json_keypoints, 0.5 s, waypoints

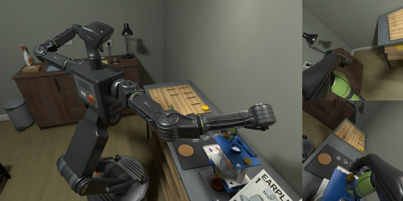R 198 -660 276, 2 4 -100, 66 75 5, 32, tips 15 23 125, 23 71 125, 6 70 126, -10 40 66, -21 39 59. L 313 482 386, 0 0 -100, -100 0 0, 96, tips 15 12 123, 21 -106 124, 4 -106 125, -13 -107 122, -28 -104 102. Base. Camera -416 -792 815, 61 57 -55, 67 -74 -3
{"right": {"points": [195.1, -664.5, 396.3, 180.7, -679.2, 275.2, 215.2, -639.8, 277.7], "thumb": [14.8, 22.9, 124.6], "index": [23.4, 70.6, 125.5], "middle": [6.4, 70.1, 125.8], "ring": [-10.2, 40.2, 65.8], "little": [-21.1, 39.1, 59.5]}, "left": {"points": [312.7, 481.5, 505.6, 254.7, 481.5, 385.6, 370.7, 481.5, 385.6], "thumb": [15.0, 12.0, 123.1], "index": [21.1, -105.7, 124.2], "middle": [4.0, -106.2, 125.3], "ring": [-12.5, -106.9, 121.5], "little": [-28.1, -104.4, 102.2]}, "base": [0.0, 0.0, 0.000]}

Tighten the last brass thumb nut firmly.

{"right": {"points": [194.3, -663.8, 396.1, 178.9, -679.7, 275.3, 212.5, -639.8, 277.0], "thumb": [14.7, 23.1, 124.6], "index": [23.4, 70.5, 125.5], "middle": [6.4, 70.0, 125.8], "ring": [-10.3, 40.3, 65.8], "little": [-21.6, 38.8, 59.7]}, "left": {"points": [311.4, 482.2, 505.8, 253.3, 482.1, 385.8, 369.3, 482.1, 385.7]}}
